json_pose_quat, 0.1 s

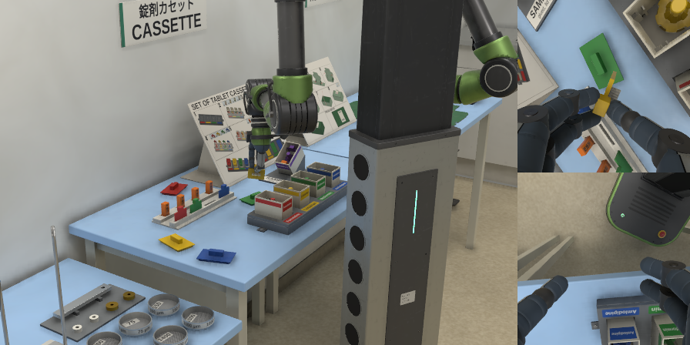R 221 -229 153, 0 1 -100, -49 87 1, 68, tips 0 -43 145, 12 42 147, -12 42 147. L 363 152 141, 40 -9 -91, -88 25 -41, 4, tips 0 11 145, 12 -12 147, -12 -9 147. Base. Camera -1414 1069 860, 83 -43 -35, -46 -89 0
{"right": {"position": [0.221, -0.229, 0.153], "rotation": [0.000, -0.253, 0.967, 0.005], "gripper": 0.068, "thumb": [0.000, -0.043, 0.145], "index": [0.012, 0.042, 0.147], "middle": [-0.012, 0.042, 0.147]}, "left": {"position": [0.363, 0.152, 0.141], "rotation": [0.134, -0.592, 0.778, -0.162], "gripper": 0.004, "thumb": [0.000, 0.011, 0.145], "index": [0.012, -0.012, 0.147], "middle": [-0.012, -0.009, 0.147]}, "base": [0.000, 0.000, 0.000]}

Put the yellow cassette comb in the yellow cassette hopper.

{"right": {"position": [0.222, -0.229, 0.153]}, "left": {"position": [0.349, 0.130, 0.144], "rotation": [0.097, -0.730, 0.655, -0.171], "gripper": 0.000, "thumb": [0.000, 0.005, 0.143], "index": [0.012, -0.007, 0.145], "middle": [-0.012, -0.004, 0.145]}}
